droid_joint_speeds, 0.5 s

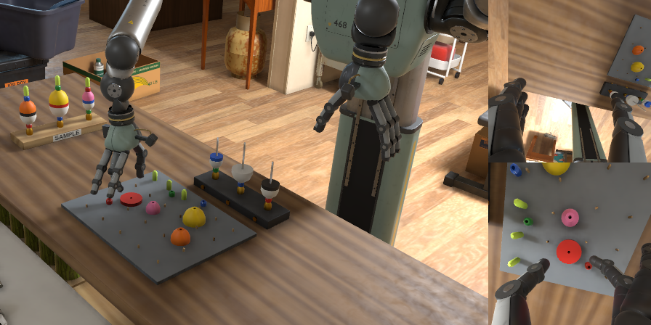R joints 93 45 -121 77 -58 15 117, 579 -340 73, -2 14 -99, 99 13 0, 62, tips 0 -41 145, 23 102 129, 0 39 147, -23 102 129. L joints 132 31 -125 104 -71 32 -112, 527 189 346, 0 0 -100, 0 -100 0, 126, tips 0 76 145, 23 -74 147, 0 -74 147, -23 -74 147. Torso joints 798. Base. Camera 1559 603 844, -75 -47 -46, -57 82 8

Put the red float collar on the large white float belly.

[-0.12, -0.04, 0.01, -0.07, 0.08, -0.03, -0.02, 0.50, 0.000, 0.000, 0.000, 0.000, 0.000, 0.000, 0.000, 0.000, 0.000, 0.000, 0.000, 0.000, 0.00, 0.00, 0.00, 0.00, 0.00, 0.00, 0.00, 0.00, 0.000, 0.000, 0.000, 0.000, 0.000, 0.000, 0.000, 0.000, 0.000, 0.000, 0.000, 0.000, 0.000, 0.000, 0.000, 0.000]
